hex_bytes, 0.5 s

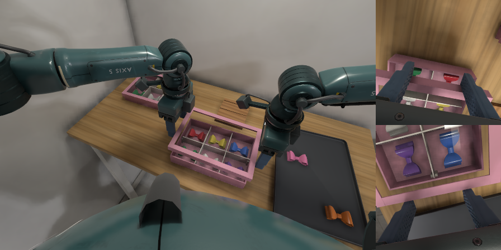R 194 410 251, 1 100 -1, 39 0 92, 68. L -30 408 348, -1 100 0, 39 0 92, 68. Base. Head -6 50. Camera 489, 0 77 64, 100 0 0

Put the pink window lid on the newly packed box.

8117F287B8047EC7CA6248097DC8A87F07F97E6624800800800800800
